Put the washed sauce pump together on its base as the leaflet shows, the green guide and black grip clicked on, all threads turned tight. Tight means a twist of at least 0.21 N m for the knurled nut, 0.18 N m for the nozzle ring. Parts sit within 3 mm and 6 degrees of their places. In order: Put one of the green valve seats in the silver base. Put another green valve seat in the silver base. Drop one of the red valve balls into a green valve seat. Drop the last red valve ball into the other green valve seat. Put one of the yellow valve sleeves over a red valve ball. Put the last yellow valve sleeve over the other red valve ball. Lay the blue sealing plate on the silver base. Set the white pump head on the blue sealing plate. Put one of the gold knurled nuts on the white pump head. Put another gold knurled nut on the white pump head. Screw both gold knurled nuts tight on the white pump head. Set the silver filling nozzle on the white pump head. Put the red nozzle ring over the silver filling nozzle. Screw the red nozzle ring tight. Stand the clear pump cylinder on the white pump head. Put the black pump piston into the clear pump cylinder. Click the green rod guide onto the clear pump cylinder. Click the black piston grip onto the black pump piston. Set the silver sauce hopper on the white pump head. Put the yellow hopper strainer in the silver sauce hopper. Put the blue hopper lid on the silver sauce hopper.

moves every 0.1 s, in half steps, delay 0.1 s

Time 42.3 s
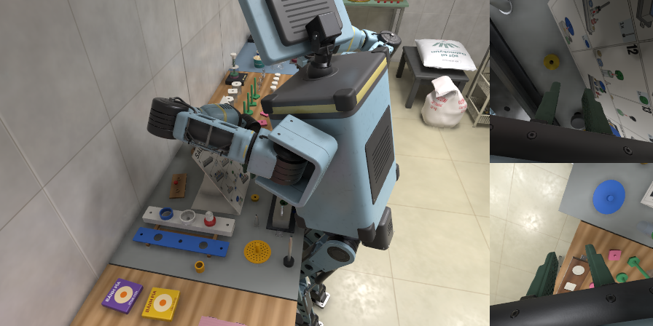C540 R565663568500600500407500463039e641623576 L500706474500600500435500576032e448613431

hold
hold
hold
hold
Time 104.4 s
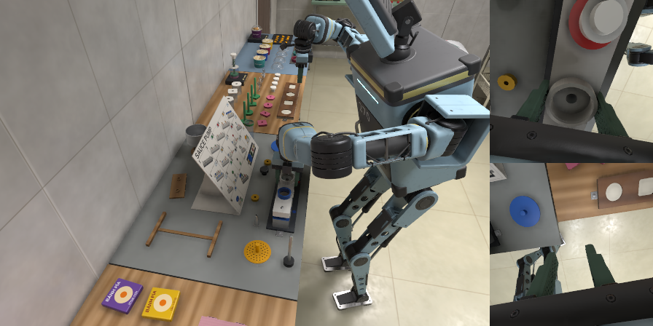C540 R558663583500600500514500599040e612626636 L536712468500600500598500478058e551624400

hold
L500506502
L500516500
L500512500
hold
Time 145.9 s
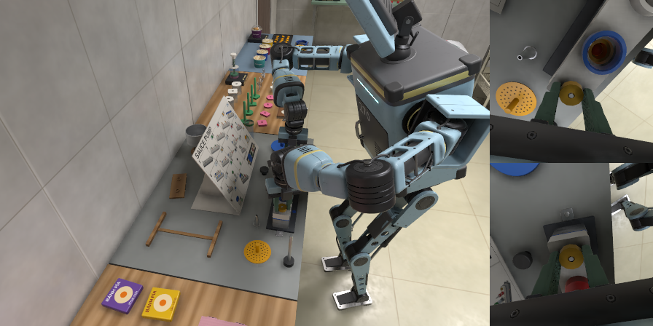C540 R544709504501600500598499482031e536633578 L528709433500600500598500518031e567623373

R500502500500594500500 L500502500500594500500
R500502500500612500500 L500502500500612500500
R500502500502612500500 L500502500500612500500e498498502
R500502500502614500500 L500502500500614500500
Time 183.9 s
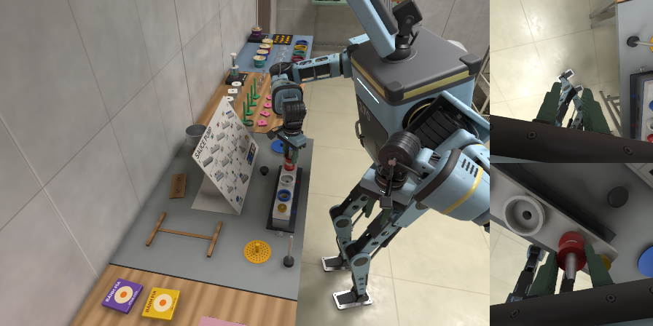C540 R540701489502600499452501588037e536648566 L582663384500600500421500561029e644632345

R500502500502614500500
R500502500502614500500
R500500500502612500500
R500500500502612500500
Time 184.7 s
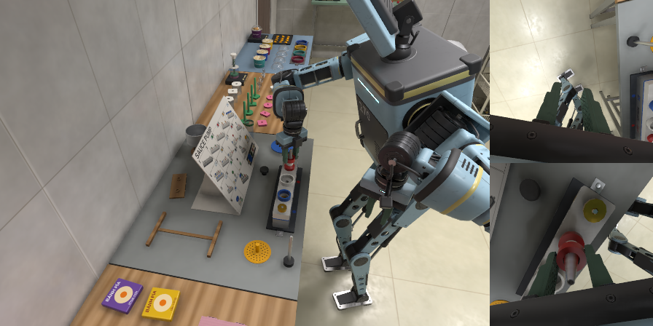C540 R540701489501600499590500544037e539658565 L582663384500600500421500561029e644632345

R500502500502516498500
hold
hold
hold
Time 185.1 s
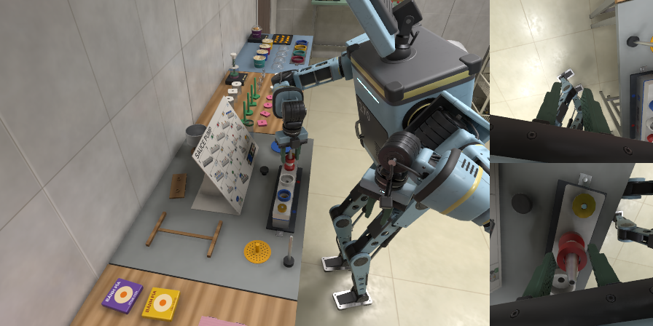C540 R540701489502600500596498526046e539658565 L582663384500600500421500561029e644632345

R500500500500454500500
R500500500500408500500
R500498500498390500500
R500500500498390500500
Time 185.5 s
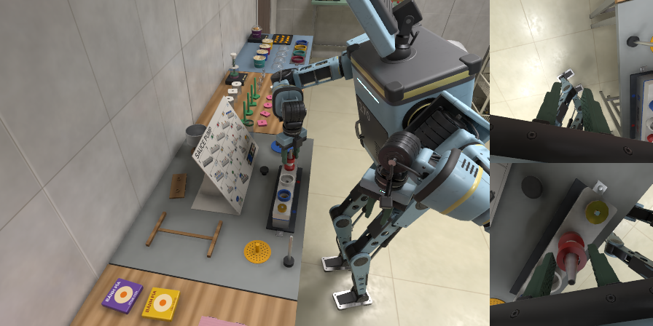C540 R540701489502600500577499564046e538656565 L582664384500600500421500561029e644632345

R500500500498390500500
R500500500500390500500
R500500500500388500500
R500500500498388500500
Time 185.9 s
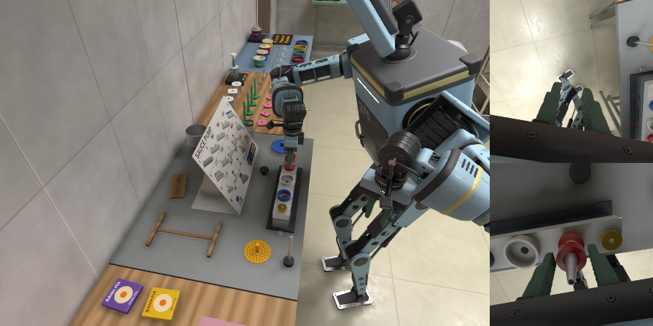C540 R540701489502600500505500600046e537652566 L582664384500600500421500561029e644632345

R500500500498390500500
R500500500498390500500e494476500
R500500500498390500500
R500498500500390500500
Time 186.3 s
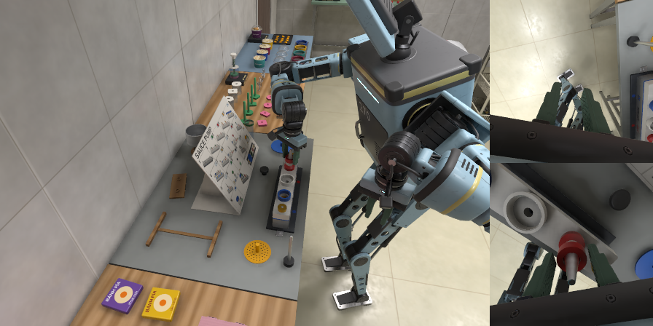C540 R540701489501600500423501564046e536646566 L582664384500600500421500561029e644632345

R502500500500390500500
R500500500498388500500
R500500500498388500500
R500500500498390500500
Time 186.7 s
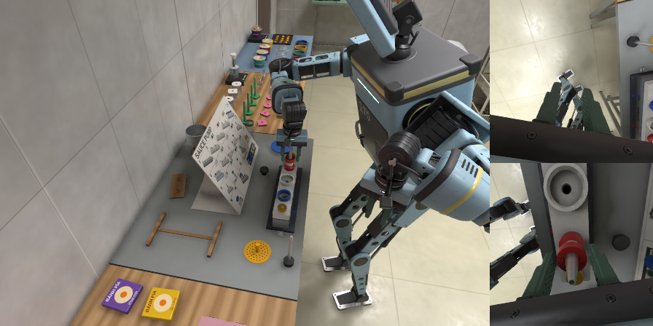C540 R540701489501600500401501487046e535643566 L582664384500600500421500561029e644632345

R500500500500390500500
R500500500500390500500
R500500498498388500500
R500500500498388500500e498480498
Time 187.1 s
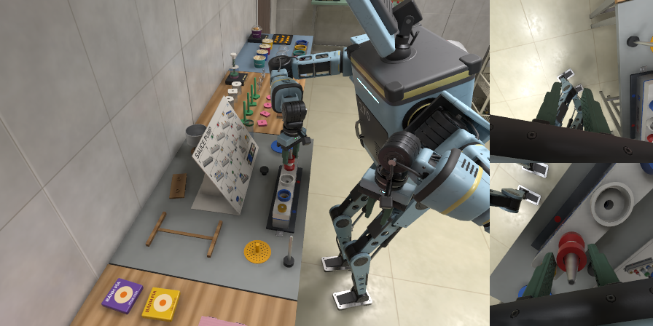C540 R540701489501600500433501426046e534641566 L582664384500600500421500561029e644632345

R500500500500390500500
R500500500500390500500
R500500500500390500500
R500498500498390500500
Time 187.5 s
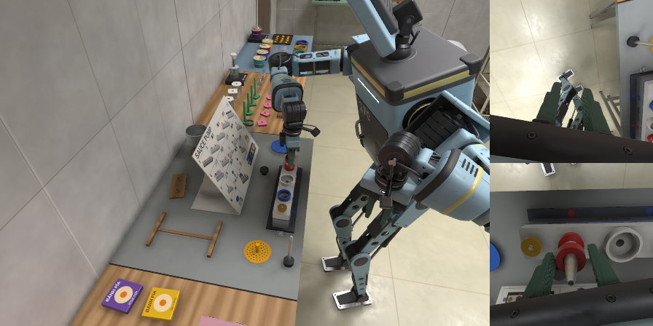C540 R540701489501600500519500402046e534637565 L582664384500600500421500561029e644632345

R500500500498390500500
R500500500500388500500
R500500500500388500500
R500500500500396500485
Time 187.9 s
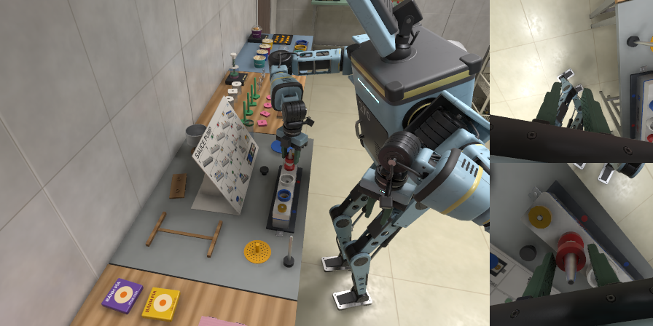C540 R540701489501600500579499439046e534636565 L582664384500600500421500561029e644632345

R500502500500430500500
R500500500500468500500
hold
hold
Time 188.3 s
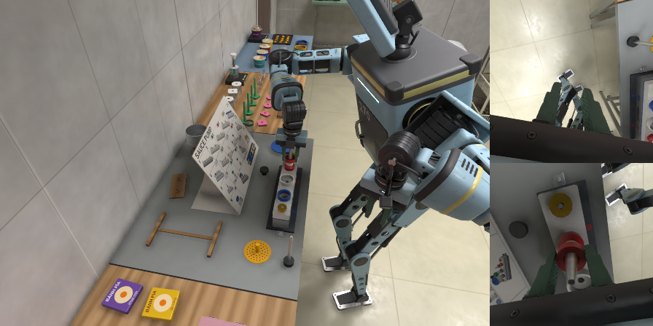C540 R540701489501600500598499478036e534635565 L581664384500600500421500561029e644632345

R502502498500500500493
R502502498500500500504
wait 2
R502502498500546500500e500498500
R502502498500592500500 Le500508500
R502500498500612500500
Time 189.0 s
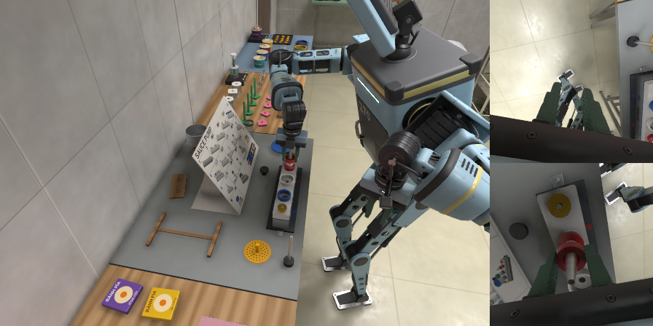C540 R540701489501600500594499466036e534635565 L581664384500600500421500561029e644632345

R502500498500614500500
R502500500502614500500
R502500500502614500500
R502500500502614500500
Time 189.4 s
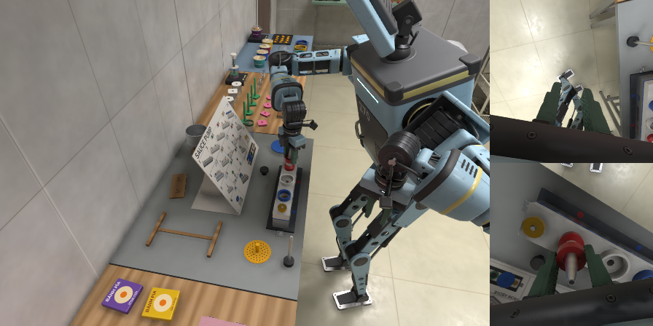C540 R540701489501600499540499408036e534637565 L581663384500600500421500561029e644633345

R502500498502614498500
R502500498502614498500e502508498
R502500500502616498500
R500500500502614498500
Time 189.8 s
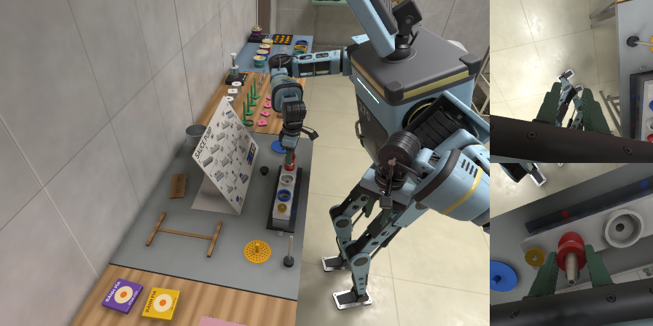C540 R540701489501600499449500414036e534640566 L581663384500600500421500561029e644632345

R500500500502612498500
R500500500502612498500
R500500500502612498500
R500500500502614498500
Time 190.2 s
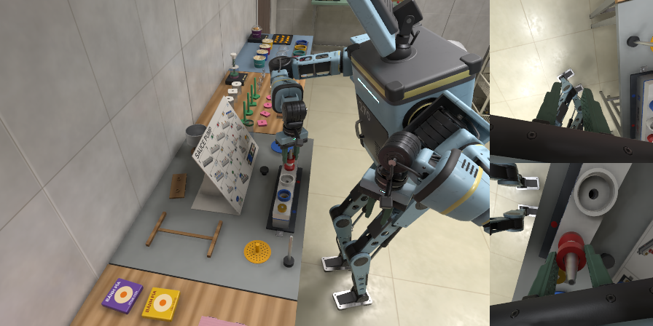C540 R540701489501600499402501481036e535644566 L582664384500600500421500561029e644632345

R500500500502612498500e502510498
R500500500502612498500
R500498500500614498500
R500498500500614498500
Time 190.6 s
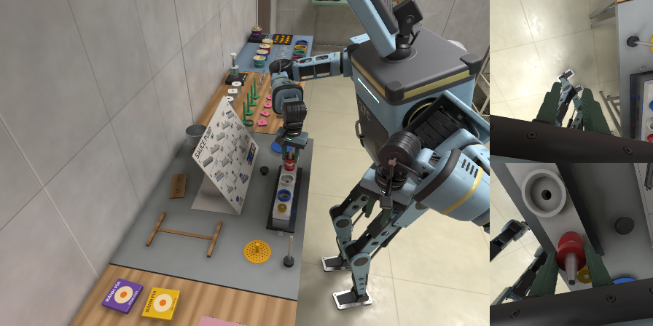C540 R540701489501600500414501551036e535646566 L582663384500600500421500561029e644632345

R500498500500612498500
R500498500500612500500
R500498500500612500500
R500498500500614500500
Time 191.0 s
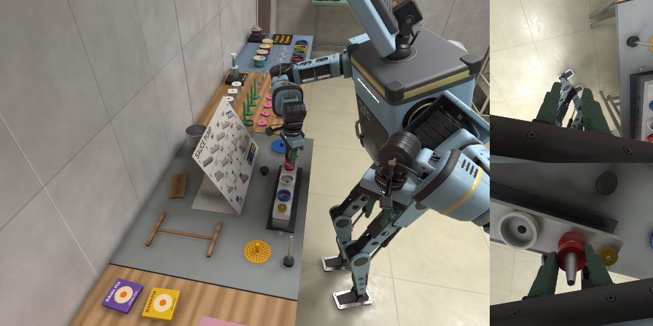C540 R540701489501600500480500598036e537650566 L582663384500600500421500561029e644632345

R500498500502614500500e504514498
R500498500502612500500
R500498500502612500500
R500498500502608498500
